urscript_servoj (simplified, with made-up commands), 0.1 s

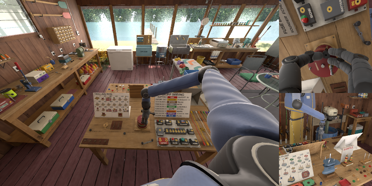R joints 83 49 -113 111 -68 -18 15, 636 -313 107, 2 -7 -100, -71 70 -6, 13, tips 0 -18 159, 15 17 161, -15 17 160. Torso joints 922. Base. Camera 136 -40 936, 72 -28 -63, -37 -93 0
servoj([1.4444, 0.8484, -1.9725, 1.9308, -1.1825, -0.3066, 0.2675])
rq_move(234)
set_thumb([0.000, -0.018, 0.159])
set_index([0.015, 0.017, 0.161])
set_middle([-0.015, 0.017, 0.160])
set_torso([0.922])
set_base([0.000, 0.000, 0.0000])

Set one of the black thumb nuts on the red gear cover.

servoj([1.4438, 0.8686, -1.9711, 1.9222, -1.1487, -0.2686, 0.1816])
rq_move(226)
set_thumb([0.000, -0.021, 0.159])
set_index([0.015, 0.020, 0.161])
set_middle([-0.015, 0.020, 0.160])
set_torso([0.923])
set_base([0.000, 0.000, 0.0001])
